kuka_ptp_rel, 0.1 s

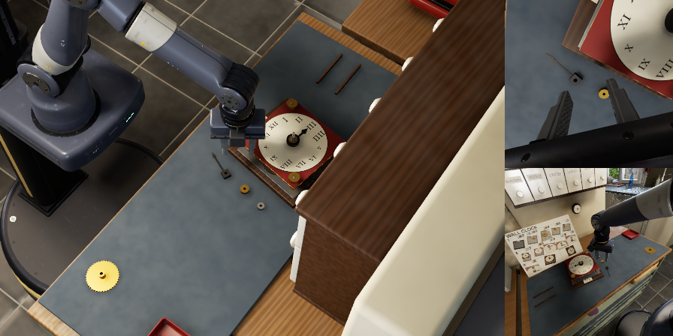R joints -13 30 87 0 63 -112, 493 104 110, 1 0 -100, 81 59 1, 44. Torso joints 504. Base. Camera 991 -561 1478, -28 41 -87, 81 59 1

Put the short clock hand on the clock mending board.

PTP_REL {A1 -1.40, A2 1.38, A3 -3.86, A4 0.27, A5 2.53, A6 7.58}
